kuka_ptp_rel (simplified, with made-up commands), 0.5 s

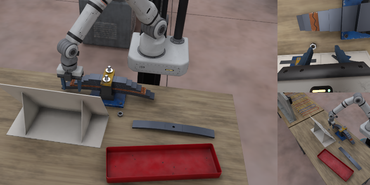R joints 40 34 99 0 47 -39, 484 -354 96, 0 -1 -100, 1 100 -1, 62. Torso joints 480. Base. Camera 1531 17 1059, -74 -4 -67, -10 99 6

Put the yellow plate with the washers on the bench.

PTP_REL {A1 -5.17, A2 -15.82, A3 11.31, A4 0.01, A5 4.54, A6 5.14}
GRIP(68.1)
